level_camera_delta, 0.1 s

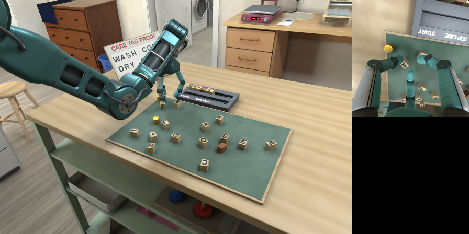R -55 433 808, 1 100 1, 60 0 -80, 37, tips 0 -27 153, 23 13 152, -24 14 152. Base. Camera 494, -3 55 83, 100 6 0

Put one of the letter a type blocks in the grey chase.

R483502494499492501501t500501499i500500500m500500500 B500500500
